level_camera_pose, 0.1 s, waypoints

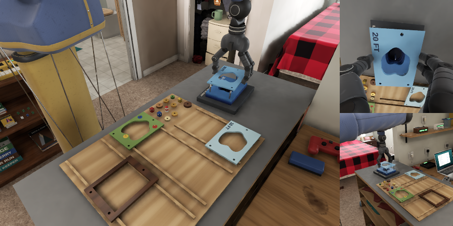R 244 468 834, 1 100 0, 82 -1 -58, 113, tips 0 -70 177, 15 66 178, -15 66 178. Camera 1438, -2 63 78, 100 4 0
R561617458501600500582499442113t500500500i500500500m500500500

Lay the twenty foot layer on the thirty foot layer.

R561618459501600500581499441099t500534499i500473500m500473500
